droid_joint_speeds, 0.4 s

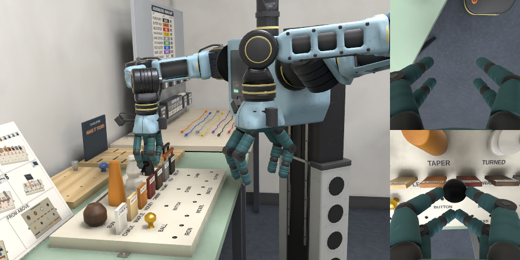R joints 84 32 -89 114 -96 92 27, 389 -67 941, -1 -3 -100, -57 -82 3, 27, tips 18 -22 131, 19 22 131, -19 6 127, -19 -6 126. L joints 49 109 -44 137 -77 86 -147, 303 362 1013, 0 0 -100, -100 0 0, 60, tips 18 38 131, 19 -38 131, -19 -38 131, -19 38 131. Torso joints 702. Base. Camera 688 984 1238, -38 -91 -19, -92 39 -4

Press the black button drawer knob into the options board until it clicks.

[-0.20, -0.44, -0.20, -0.17, -0.26, -0.15, 0.31, 0.89, 0.000, -0.003, 0.000, 0.000, 0.003, 0.002, 0.000, 0.003, 0.003, 0.000, -0.003, 0.003, 0.00, 0.00, 0.00, 0.00, 0.00, 0.00, 0.01, 0.46, 0.000, 0.000, 0.000, 0.000, 0.000, 0.000, 0.000, 0.000, 0.000, 0.000, 0.000, 0.000, 0.000, 0.000, 0.000, 0.000]
